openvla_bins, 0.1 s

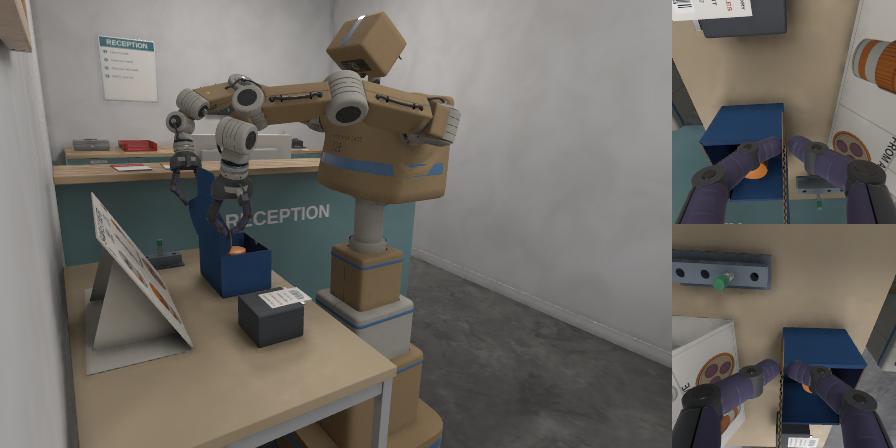R -444 -71 1270, 12 99 2, 84 -11 53, 6, tips 0 -13 145, 0 10 145. L -251 17 980, -19 85 49, -84 11 -53, 4, tips 0 12 144, 0 -9 144. Base. Camera 494, 4 -96 -26

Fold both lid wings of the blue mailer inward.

129 132 128 128 128 128 28 128 128 128 128 128 128 127 131 130 128 128 128 31 128 128 128 128 128 128 128 128 128
